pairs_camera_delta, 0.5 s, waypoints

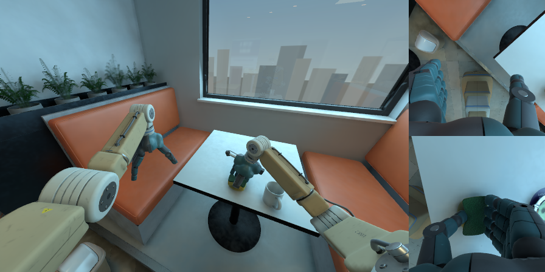R 183 234 739, -15 73 67, 49 -53 69, 38, tips 0 -35 181, 43 28 184, 14 28 184, -14 28 184, -43 28 184. L -244 141 669, 0 87 49, 93 -18 33, 156, tips 0 97 180, 43 -93 183, 14 -93 183, -14 -93 183, -43 -93 183. Camera 1432, 0 -87 -49

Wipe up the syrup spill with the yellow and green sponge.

R: position x=-11 y=-11 z=-21 rotation rx=-0.3 ry=+0.0 rz=+0.1 grip=-15 thumb thumb_x=+0 thumb_y=+5 thumb_z=-1 index index_x=+0 index_y=-3 index_z=-1 middle middle_x=+0 middle_y=-3 middle_z=-1 ring ring_x=+0 ring_y=-3 ring_z=-1 little little_x=+0 little_y=-3 little_z=-1 | L: position x=+0 y=+0 z=+0
